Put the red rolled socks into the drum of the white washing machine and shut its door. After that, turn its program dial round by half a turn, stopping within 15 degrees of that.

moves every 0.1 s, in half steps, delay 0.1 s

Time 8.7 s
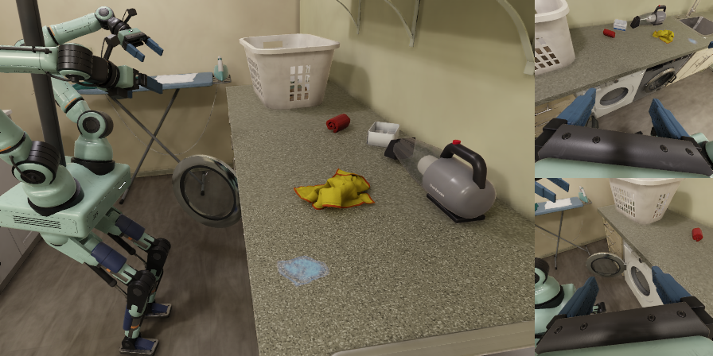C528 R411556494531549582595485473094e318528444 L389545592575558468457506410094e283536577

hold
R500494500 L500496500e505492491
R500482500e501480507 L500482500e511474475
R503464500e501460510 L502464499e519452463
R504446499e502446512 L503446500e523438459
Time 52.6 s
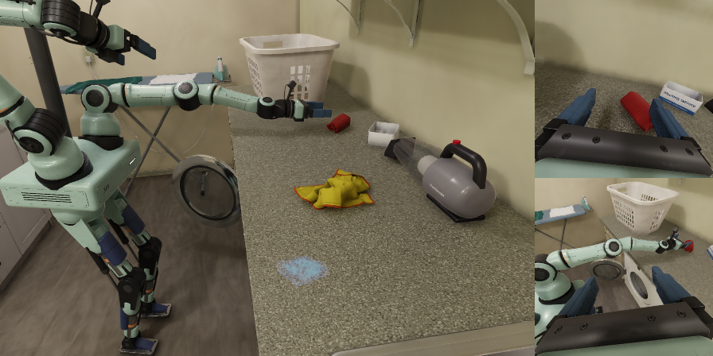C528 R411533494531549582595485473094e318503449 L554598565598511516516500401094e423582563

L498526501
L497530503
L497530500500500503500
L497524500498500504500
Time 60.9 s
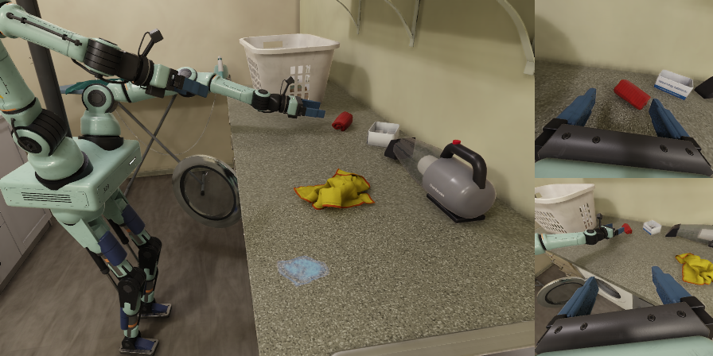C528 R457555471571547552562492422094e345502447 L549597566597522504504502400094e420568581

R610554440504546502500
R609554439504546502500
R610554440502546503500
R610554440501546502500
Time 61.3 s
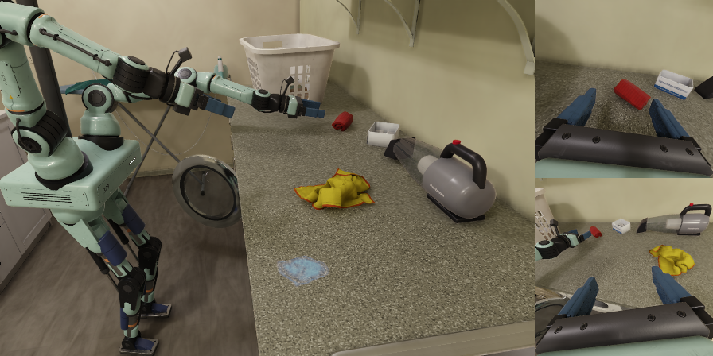C528 R476565460582548532538495408094e360505447 L549597566597522504504502400094e420568581

R609554441503546500500
R605554439504546502500
R604556438505546504500
R605554439504544502500
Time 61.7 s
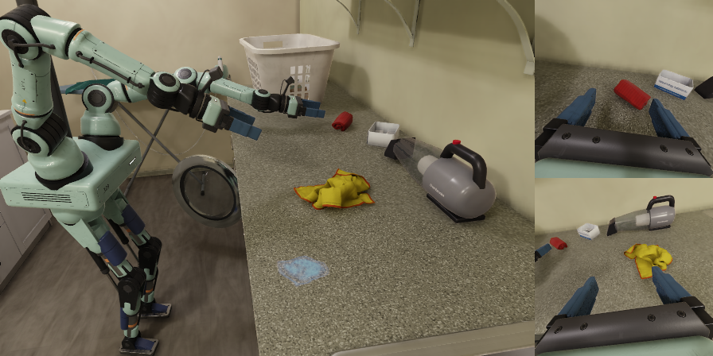C528 R495575449587549509511498401094e377513448 L549597566597522504504502400094e420568581

R604550442503544500500
R600544446503542500500
R583536454501536502500
R563526464500528500500
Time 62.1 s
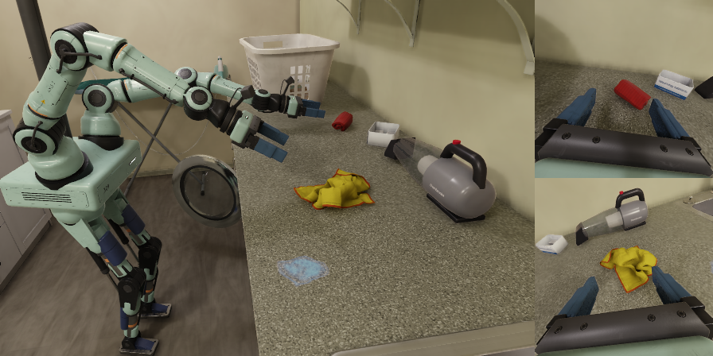C528 R512585440585551488486500401094e395523459 L549598566597522504504502400094e420568581

R538514481500516500500 L500500500
R518504494
R506498498502502499500
R502498499
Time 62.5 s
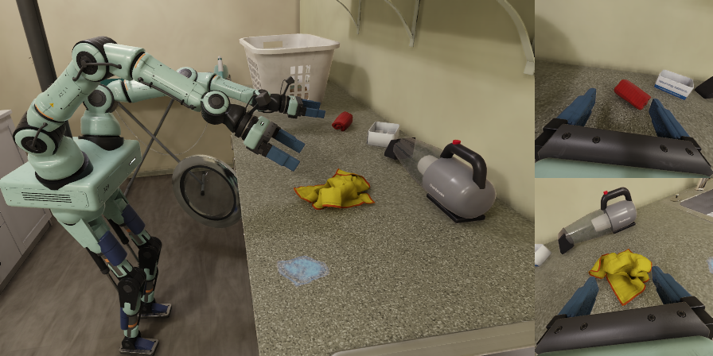C528 R517586437584551482479500402094e399528461 L549598566597522504504502400094e420569581

hold
R503500500500500500491
R512508496
R524520489498500501480
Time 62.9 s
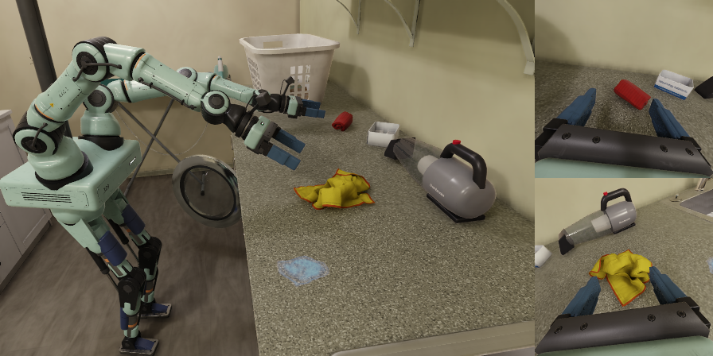C528 R518586437584550482479500402085e400528460 L549598566597522504504502400094e421569581

R542536483500500503500
R559544478500500503487
R560550474
R556550474501502502500
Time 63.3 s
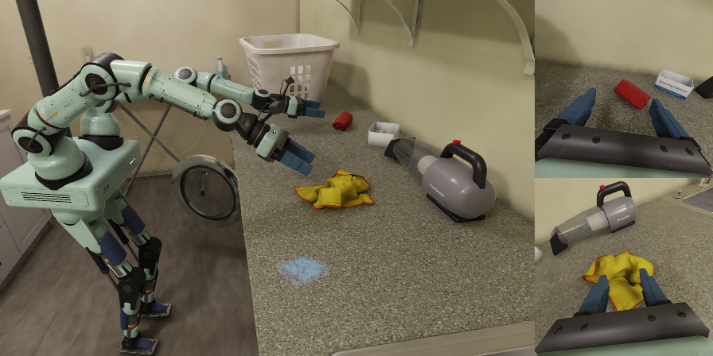C528 R525592434584552482479500402054e404537455 L549597566597522504504502400094e420569581

R537546482
R520540490
R506526495500500500500
R503512500500500500497
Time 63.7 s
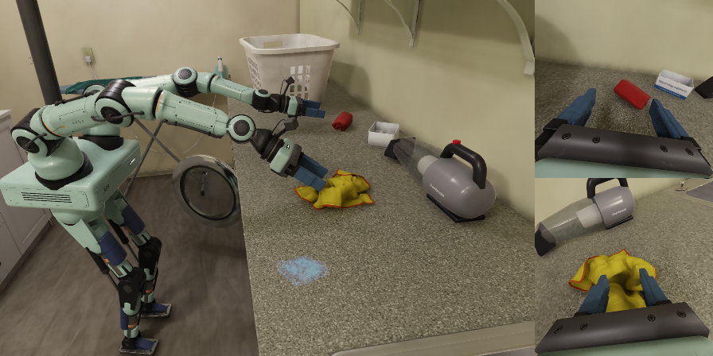C528 R531601431583553481478500402054e410553451 L549598566597522504504502400094e420569581

hold
hold
hold
hold
